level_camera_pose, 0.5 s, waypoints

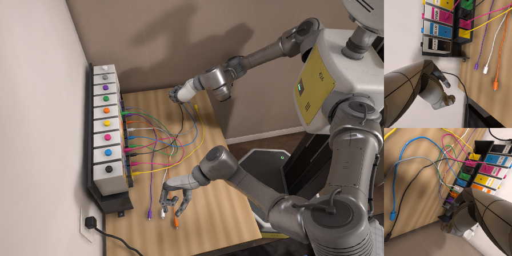R -45 804 821, -55 47 69, -57 40 -72, 11, tips 15 31 134, 17 70 135, 7 47 80, -11 44 71. L -29 791 274, -19 75 -64, 96 0 -29, 12, tips 15 -31 134, 16 -70 136, 6 -47 80, -11 -43 71. Base. Camera 966, 4 79 61, 100 -4 0
R489701455445547569443540428011t500500500i500500500m500500500r500500500 L493698319481575436596500471012t500500500i500500500m500500500r500500500 B500500500

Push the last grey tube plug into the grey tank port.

R504717474467571562414505449011 L493698319481575436596500471011
